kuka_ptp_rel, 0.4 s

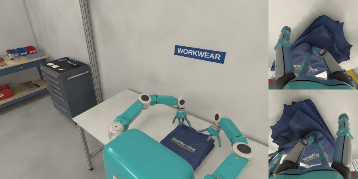R joints 92 32 -76 58 106 -82 -144, 580 -94 119, -5 22 -97, -99 -14 2, 0, tips 0 -4 125, 83 0 119, 0 9 126, -85 0 118. L joints 98 35 -93 56 -60 77 39, 588 127 112, -6 -20 -98, 100 4 -7, 0, tips 0 3 124, 77 0 121, 0 -8 127, -76 0 121. Torso joints 376. Base. Camera -379 -365 1014, 60 64 -48, 71 -70 -4

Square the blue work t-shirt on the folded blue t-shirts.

R: PTP_REL {A1 0.72, A2 0.49, A3 0.57, A4 0.42, A5 0.23, A6 -0.99, A7 0.40}
R: GRIP(0.3)
R: SET_index({index_x -1.8, index_y 0.0, index_z 1.3})
L: PTP_REL {A1 0.88, A2 0.57, A3 0.28, A4 0.60, A5 0.25, A6 0.79, A7 0.46}
L: GRIP(0.5)
L: SET_index({index_x -1.2, index_y 0.0, index_z -0.2})
